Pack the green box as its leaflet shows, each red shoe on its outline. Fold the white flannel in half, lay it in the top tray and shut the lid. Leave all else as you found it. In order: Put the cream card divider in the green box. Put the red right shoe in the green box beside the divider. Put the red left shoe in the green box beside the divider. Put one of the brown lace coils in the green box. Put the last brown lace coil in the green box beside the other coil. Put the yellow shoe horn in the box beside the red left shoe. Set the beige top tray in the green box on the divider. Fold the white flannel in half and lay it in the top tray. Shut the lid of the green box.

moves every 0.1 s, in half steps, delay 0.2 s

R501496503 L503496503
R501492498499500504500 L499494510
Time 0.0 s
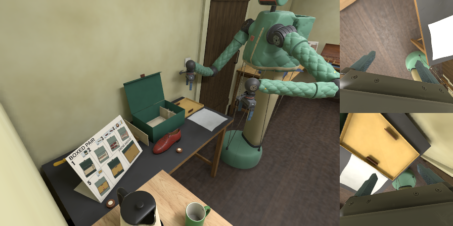C532 R551681648500600500482500598110e627671739 L631667506500600500482500598110e758610496

R502484494498500508500e482488503 L491488522
R502472488498500514500e470480514 L480482544
R500460481496500520500e469478511 L469476566
R500452473494500525500e479484500 L463470578
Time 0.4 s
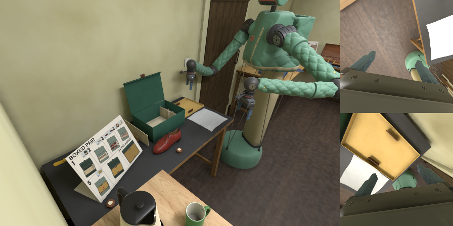C532 R551679646496600499482500598110e626671740 L630666508500600500482500598110e756610496

R500444468495500530500 L458466585
R500442466494500532500 L458466587e424546507
R501444469493500529500 L457466589e419560516
R503454476495500522500 L457466589e413566523
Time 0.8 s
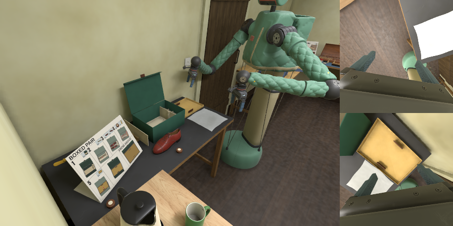C532 R551669640477597496482499598110e621668742 L621660525500600500482500598110e745611494

R500468485497500516500 L457466589
R500482494 L457468589e409540517
R500490500499500504500 L459470583e410512507
L468474568e425490497
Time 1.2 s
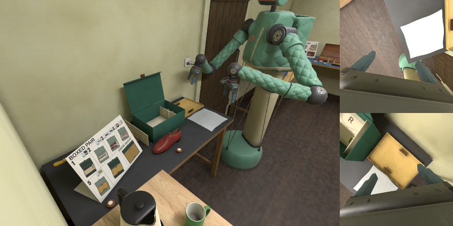C532 R551661635462592494482500598110e620666741 L611654544500600500482500598110e728623498

L480482548e446482493
L489488528e466484494
L496492511
hold
